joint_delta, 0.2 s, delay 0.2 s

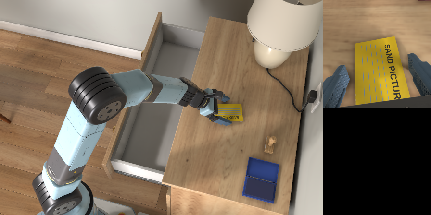R joints 44 24 7 119 -100 30 -54, 634 -496 968, 20 -73 -65, -97 -26 0, 94. Camera -65 -463 2261, 44 15 -88, 27 -96 -2

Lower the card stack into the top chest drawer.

R500502500501495500505479
